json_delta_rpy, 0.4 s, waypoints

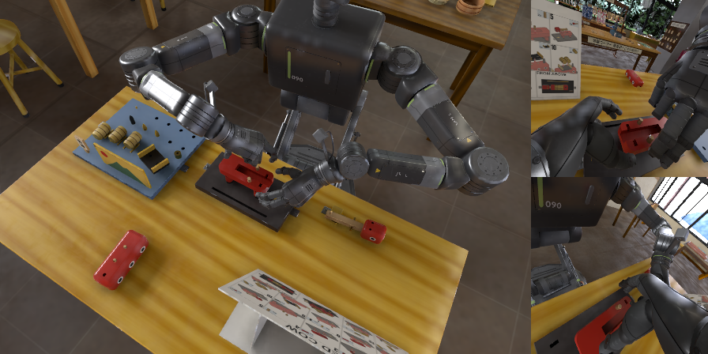R 398 -60 123, -11 -5 -99, -40 92 0, 96, tips 15 -12 123, 24 106 124, 6 106 125, -10 41 66, -21 39 60. L 434 18 85, -16 -77 -61, -99 14 7, 74, tips 15 -2 125, 24 -91 126, 7 -91 125, -10 -41 66, -21 -39 59. Base. Camera 916 205 900, -51 -21 -83, -40 91 1

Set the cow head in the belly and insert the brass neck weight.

{"right": {"position": {"x": 0.6, "y": -4.1, "z": 11.7}, "rotation": {"roll": 0.0, "pitch": -0.7, "yaw": -6.3}, "grip": 0.79, "thumb": {"thumb_x": 0.0, "thumb_y": 16.6, "thumb_z": 1.3}, "index": {"index_x": 0.0, "index_y": -12.3, "index_z": 1.2}, "middle": {"middle_x": 0.6, "middle_y": -12.6, "middle_z": 0.0}, "ring": {"ring_x": -0.1, "ring_y": -0.7, "ring_z": -0.1}, "little": {"little_x": 0.2, "little_y": 0.0, "little_z": 0.1}}, "left": {"position": {"x": 0.7, "y": 24.6, "z": 18.7}, "rotation": {"roll": -0.2, "pitch": -0.6, "yaw": 1.0}, "grip": 0.69, "thumb": {"thumb_x": 0.0, "thumb_y": -4.0, "thumb_z": 0.0}, "index": {"index_x": 0.0, "index_y": 2.0, "index_z": 0.0}, "middle": {"middle_x": 0.0, "middle_y": 2.5, "middle_z": 0.0}, "ring": {"ring_x": -0.1, "ring_y": -0.1, "ring_z": -0.7}, "little": {"little_x": 0.2, "little_y": -0.7, "little_z": 0.0}}, "base": {"forward": 0.1, "left": 0.1, "turn_left": 0.0}}
